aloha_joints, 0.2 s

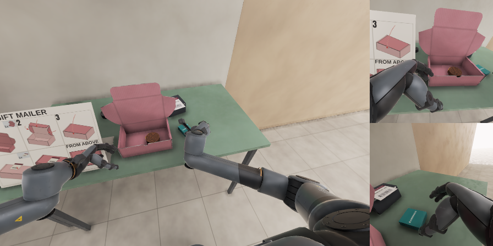R joints 22 39 -50 106 -15 -83 143, 611 -184 77, 64 21 -74, 35 -94 4, 79, tips 17 -1 123, 28 94 125, 6 95 125, -13 40 67. L joints 35 92 -74 127 -4 -19 140, 506 185 112, 12 -63 -76, -97 -22 3, 70, tips 17 -3 124, 27 -89 125, 6 -90 124, -13 -40 67. Torso joints 637. Base. Camera 129 -19 615, 70 -17 -70, -24 -97 0
[0.614, 1.608, -1.296, 2.216, -0.071, -0.324, 2.449, 0.72, 0.017, -0.003, 0.124, 0.027, -0.089, 0.125, 0.006, -0.090, 0.124, -0.013, -0.040, 0.067, 0.376, 0.683, -0.879, 1.851, -0.257, -1.453, 2.491, 0.82, 0.017, -0.001, 0.123, 0.028, 0.094, 0.125, 0.006, 0.095, 0.125, -0.013, 0.040, 0.067, 0.637, 0.000, 0.000, 0.000]

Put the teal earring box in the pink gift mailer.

[0.614, 1.608, -1.296, 2.214, -0.071, -0.323, 2.449, 0.73, 0.017, -0.004, 0.124, 0.027, -0.090, 0.125, 0.006, -0.090, 0.124, -0.013, -0.040, 0.067, 0.436, 0.617, -0.897, 1.712, -0.256, -1.394, 2.497, 0.75, 0.017, 0.006, 0.124, 0.028, 0.093, 0.125, 0.006, 0.092, 0.125, -0.013, 0.040, 0.067, 0.637, 0.000, 0.000, 0.000]
